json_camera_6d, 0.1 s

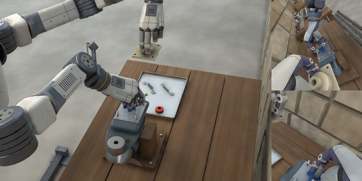R -16 33 1210, 16 56 81, 98 -5 -17, 14, tips 15 29 125, 23 56 126, 6 62 126, -10 43 56, -22 42 51. L 37 -148 1295, 3 79 62, 16 -61 77, 51, tips 15 -13 124, 24 -78 125, 6 -79 125, -10 -43 56, -22 -42 51. Base. Camera 1012, -3 -78 -62
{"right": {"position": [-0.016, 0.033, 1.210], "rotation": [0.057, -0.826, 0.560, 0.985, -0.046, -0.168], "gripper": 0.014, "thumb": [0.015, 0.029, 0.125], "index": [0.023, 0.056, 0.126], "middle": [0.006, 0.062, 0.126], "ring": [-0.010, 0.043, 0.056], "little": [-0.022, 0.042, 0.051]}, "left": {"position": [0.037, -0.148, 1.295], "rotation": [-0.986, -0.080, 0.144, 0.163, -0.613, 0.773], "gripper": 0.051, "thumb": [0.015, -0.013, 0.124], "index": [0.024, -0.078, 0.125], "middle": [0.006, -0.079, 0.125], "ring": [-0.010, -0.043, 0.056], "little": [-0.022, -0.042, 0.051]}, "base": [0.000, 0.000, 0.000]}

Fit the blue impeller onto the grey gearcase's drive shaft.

{"right": {"position": [-0.015, 0.041, 1.216], "rotation": [0.057, -0.827, 0.560, 0.985, -0.046, -0.168], "gripper": 0.000, "thumb": [0.015, 0.042, 0.122], "index": [0.023, 0.051, 0.124], "middle": [0.006, 0.055, 0.123], "ring": [-0.010, 0.043, 0.055], "little": [-0.021, 0.041, 0.051]}, "left": {"position": [0.037, -0.148, 1.295], "rotation": [-0.986, -0.080, 0.144, 0.163, -0.613, 0.773], "gripper": 0.035, "thumb": [0.016, -0.025, 0.123], "index": [0.024, -0.073, 0.125], "middle": [0.006, -0.072, 0.124], "ring": [-0.010, -0.042, 0.056], "little": [-0.021, -0.042, 0.051]}, "base": [0.000, 0.000, 0.000]}
